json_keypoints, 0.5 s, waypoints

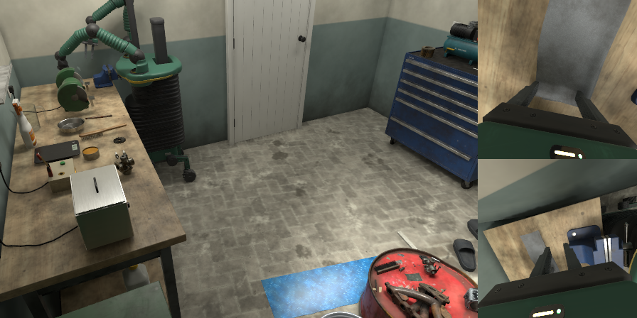R 375 -163 817, 27 6 -96, -96 -2 -27, 30. L 545 51 639, -3 5 -100, -98 -19 2, 88. Base. Camera 348 2728 1621, -32 -77 -55, -92 39 0
{"right": {"points": [343.4, -169.4, 932.8, 399.7, -162.3, 824.2, 351.2, -163.2, 810.6]}, "left": {"points": [548.4, 45.5, 758.8, 492.3, 40.7, 639.8, 598.5, 61.5, 638.1]}, "base": [0.0, 0.0, 0.000]}

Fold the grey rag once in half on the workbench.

{"right": {"points": [344.0, -168.5, 932.5, 400.3, -162.1, 823.7, 351.8, -162.6, 810.3]}, "left": {"points": [547.0, 45.3, 754.9, 495.2, 41.6, 635.6, 593.6, 60.9, 634.4]}, "base": [0.0, 0.5, 0.000]}
